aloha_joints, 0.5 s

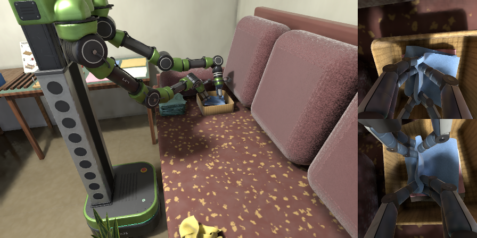R joints -39 34 57 27 -38 109, 663 240 765, 54 12 -83, -6 -98 -17, 0, tips 0 -4 145, 12 13 148, -12 13 147. L joints 6 49 39 35 -91 72, 747 231 760, 14 7 -99, -15 -98 -9, 0, tips 0 10 144, 12 -3 146, -12 -4 147. Torso joints 519. Base. Camera 322 -1043 1454, 9 83 -55, 99 -14 -5
[0.098, 0.847, 0.687, 0.613, -1.585, 1.259, 0.00, 0.000, 0.010, 0.144, 0.012, -0.003, 0.146, -0.012, -0.004, 0.147, -0.675, 0.591, 1.002, 0.479, -0.658, 1.901, 0.00, 0.000, -0.004, 0.145, 0.012, 0.013, 0.148, -0.012, 0.013, 0.147, 0.519, 0.000, 0.000, 0.000]

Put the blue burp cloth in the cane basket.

[0.099, 0.852, 0.677, 0.613, -1.581, 1.255, 0.21, 0.000, 0.022, 0.145, 0.012, -0.021, 0.146, -0.012, -0.021, 0.146, -0.676, 0.596, 0.994, 0.479, -0.654, 1.902, 0.27, 0.000, -0.027, 0.145, 0.012, 0.025, 0.147, -0.012, 0.025, 0.147, 0.519, 0.000, 0.000, 0.000]
